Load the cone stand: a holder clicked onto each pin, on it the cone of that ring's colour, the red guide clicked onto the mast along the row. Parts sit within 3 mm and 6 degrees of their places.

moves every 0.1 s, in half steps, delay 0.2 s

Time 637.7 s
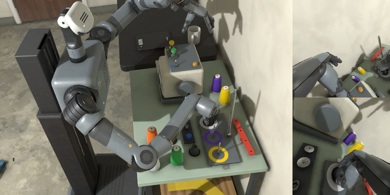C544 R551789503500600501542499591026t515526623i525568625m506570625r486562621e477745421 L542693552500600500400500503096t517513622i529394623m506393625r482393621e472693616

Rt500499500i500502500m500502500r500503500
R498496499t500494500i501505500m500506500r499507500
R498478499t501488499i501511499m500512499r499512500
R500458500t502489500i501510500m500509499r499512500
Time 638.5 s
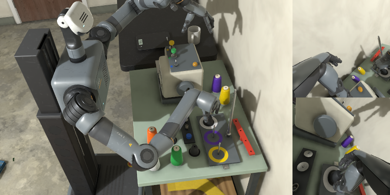C544 R551778503501600500540500592053t516513623i527581625m506583624r485579621e478742420 L541693552500600500400500504096t517513622i529394623m506393625r482393621e472693616

R426458487499468502500
R410490470501468503500
R407514457502468501500
R409526449502468501500
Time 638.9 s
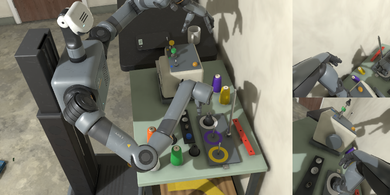C544 R539766502501600500521500598051t517513623i527580625m506581624r484580621e479738415 L541693552500600500400500504096t517513622i529394623m506393625r482393621e472693616

R414534445499468502500
R418538442499470502500
R424538444499472502500
R429536447501474503500
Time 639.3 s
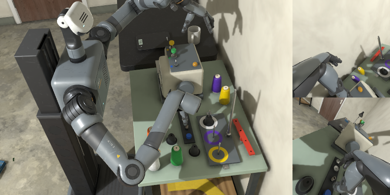C544 R520771491501600500498500600051t517513623i527580625m506581624r484580621e467740403 L541693552500600500400500504096t517513622i529394623m506393625r482393621e472693616

R445528459501478503500
R463520472499484502500
R482512487
hold
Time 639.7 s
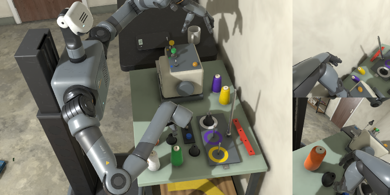C544 R507778481501600501480499598051t517513623i527580625m506581624r484580621e456740394 L541693552500600500400500504096t517513622i529394623m506393625r482393621e472693616

hold
R498500499
R498502499
R499516497
R500530496
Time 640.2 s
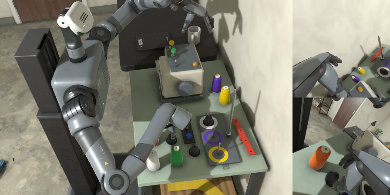C544 R505779480500600500478500598051t517513623i527580625m506581624r484580621e454740393 L541693552500600500400500504096t517513622i529394623m506393625r482393621e472693616

R500542496
R499548497
R500542500
R500532500
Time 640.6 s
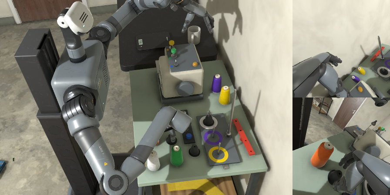C544 R505784479500600500478500598051t517513623i527580625m506581624r484580621e453741393 L541693552500600500400500504096t517513622i529394623m506393625r482393621e472693616

R500518500
hold
hold
hold
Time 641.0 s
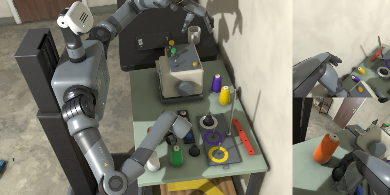C544 R505792479500600500478500598051t517513623i527580625m506581624r484580621e451744394 L541693552500600500400500504096t517513622i529394623m506393625r482393621e472693616

Rt500506500i499494500m500495500r501494500
Rt500512500i499489500m500489500r501489500
Rt500512500i499488500m500488500r501488500
Rt500510500i499487500m500488500r501488500
Rt500509500i499494500m500495500r501494500
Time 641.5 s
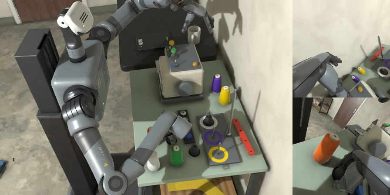C544 R505792479500600500478500598037t517520623i526573625m506574624r485573621e451744394 L541693552500600500400500504096t517513622i529394623m506393625r482393621e472693616

Rt500505499i500496499m500498499r500496500
Rt502524492i499488495m500494497
Rt505539483i498477491m500488495
R500490500t506543479i498474489m500486494
